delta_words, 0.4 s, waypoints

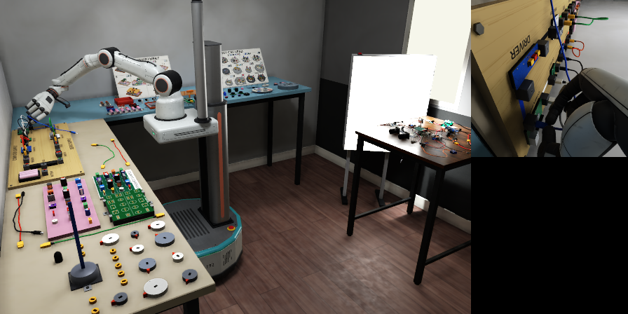R -1136 613 1975, -73 56 -39, 45 -3 -89, 0, tips 24 54 155, 27 78 157, 9 64 89, -15 61 79, -31 60 72. Base. Camera 1516, -1 39 92, 100 2 0

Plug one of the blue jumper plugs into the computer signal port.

R down 2 near 1 tipaway 0 open 1t500498500i500501500m500499500r500500500l501500500 B500500500
